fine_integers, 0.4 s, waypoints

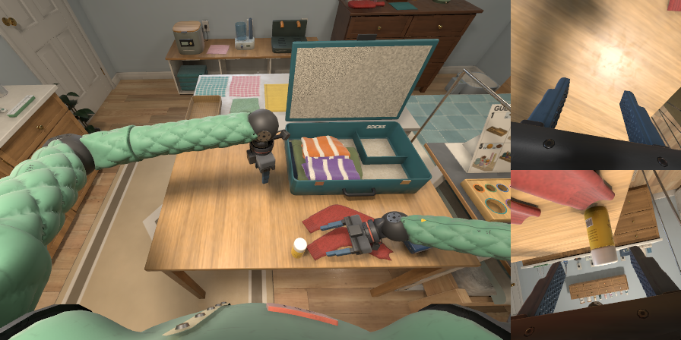R 391 -253 893, -3 88 -47, -100 -4 -1, 76. L 584 -37 1018, 1 0 -100, -95 -31 -1, 60. Base. Head 0 52. Camera 122 -24 1621, 62 1 -79, 0 -100 -1
39130,-25264,89271,-15929,15294,9539,7581,58373,-3726,101829,-25428,18366,-124,5996,0,0,0,-11,9083

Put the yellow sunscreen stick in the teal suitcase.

37764,-20883,86820,-14678,14641,10202,7581,57719,-2427,101253,-25773,17939,-25,5995,-4,-6,0,-12,9081
